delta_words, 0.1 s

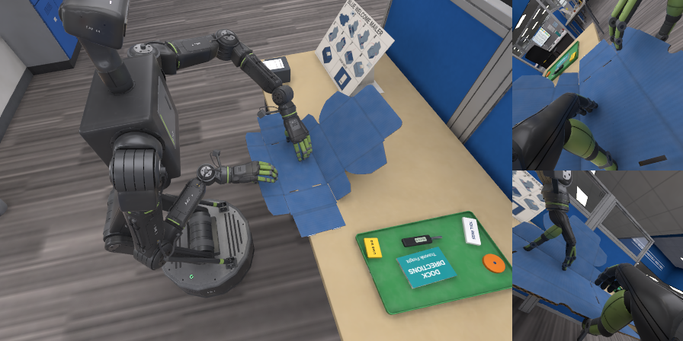R -20 844 578, 67 74 5, 74 -67 6, 62, tips 15 7 124, 21 85 125, 4 85 125, -12 85 122, -27 84 111. L 94 869 728, 8 100 0, -40 3 92, 96, tips 15 10 124, 21 -103 125, 3 -103 125, -13 -103 122, -28 -102 104. Base. Camera 1664, -6 81 58, 100 7 0

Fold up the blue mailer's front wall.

R right 24 up 34 away 5 ccw 1 tipleft 7 close 15t501505500i500500500m500500500r500500500l499503499 L left 3 down 13 away 1 tipaway 1 tipleft 1 close 13t502495502i500501500m500498501r500500500l500500500 B500500500
